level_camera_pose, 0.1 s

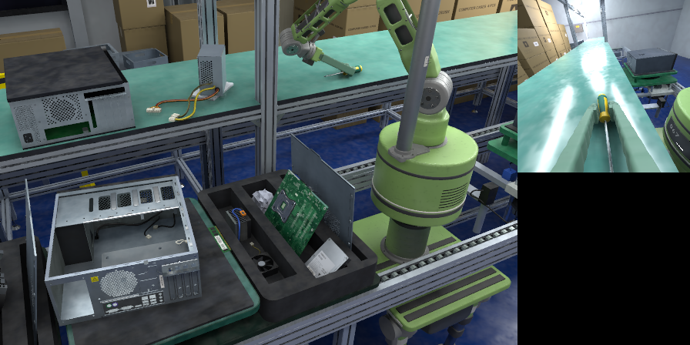R 366 689 1892, 77 48 42, 47 0 -88, 25. Camera 1846, 0 53 85, 100 0 0
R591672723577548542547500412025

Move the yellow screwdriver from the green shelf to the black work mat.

R591672723577548541547500412000
